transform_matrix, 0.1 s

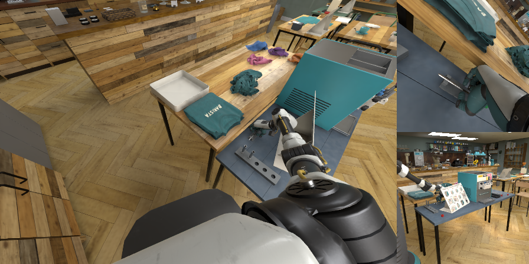R 433 -571 732, 0 0 -100, 91 41 0, 8, tips 17 30 106, 18 64 107, 6 43 74, -10 40 66, -21 39 60. Base. Head -20 52. Camera 76 -32 1450, 56 -21 -80, -34 -94 1
matrix: -0.405 0.914 -0.002 0.433 0.914 0.405 0.003 -0.571 0.004 0.000 -1.000 0.732; gripper: 0.008; thumb: 0.017 0.030 0.106; index: 0.018 0.064 0.107; middle: 0.006 0.043 0.074; ring: -0.010 0.040 0.066; little: -0.021 0.039 0.060
base: 0.000 0.000 0.000
head: -0.349 0.902

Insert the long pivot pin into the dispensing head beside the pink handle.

matrix: -0.403 0.915 -0.002 0.433 0.915 0.403 0.003 -0.571 0.004 0.000 -1.000 0.732; gripper: 0.003; thumb: 0.017 0.035 0.106; index: 0.018 0.059 0.107; ring: -0.010 0.040 0.067
